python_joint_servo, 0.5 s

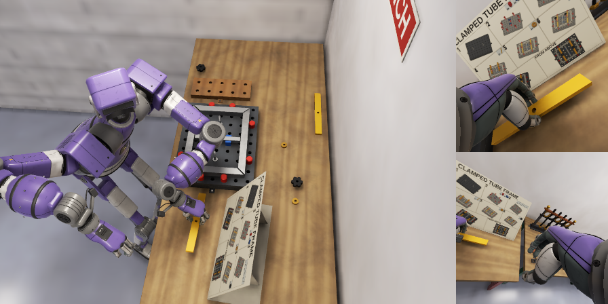R joints 68 134 -30 130 117 -47 16, 350 -380 326, 0 0 -100, 100 0 0, 40, tips 15 19 124, 24 75 126, 7 75 126, -10 41 66. L joints 99 1 -95 104 38 -109 118, 430 -95 57, 0 0 -100, -94 -34 0, 24, tips 15 -26 124, 24 -65 126, 7 -66 125, -10 -40 60. Torso joints 406. Base. Camera 900 -627 1529, -29 49 -82, 88 47 -2
right.servo_j([1.185, 2.331, -0.523, 2.262, 2.038, -0.819, 0.274])
right.gripper.move(0.040)
right.move_thumb(0.015, 0.019, 0.124)
right.move_index(0.024, 0.075, 0.126)
right.move_middle(0.007, 0.075, 0.126)
right.move_ring(-0.010, 0.041, 0.066)
left.servo_j([1.731, 0.024, -1.655, 1.812, 0.660, -1.900, 2.053])
left.gripper.move(0.024)
left.move_thumb(0.015, -0.026, 0.124)
left.move_index(0.024, -0.065, 0.126)
left.move_middle(0.007, -0.066, 0.125)
left.move_ring(-0.010, -0.040, 0.060)
torso.move(0.406)
base.move(0.000, 0.000, 0.000)

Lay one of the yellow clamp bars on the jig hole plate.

right.servo_j([1.187, 2.332, -0.524, 2.262, 2.039, -0.820, 0.273])
right.move_middle(0.007, 0.075, 0.125)
right.move_ring(-0.010, 0.041, 0.065)
left.servo_j([1.889, 0.463, -1.561, 2.257, 0.756, -1.684, 1.649])
left.gripper.move(0.010)
left.move_thumb(0.018, -0.051, 0.116)
left.move_index(0.022, -0.051, 0.121)
left.move_middle(0.006, -0.054, 0.121)
left.move_ring(-0.010, -0.042, 0.056)
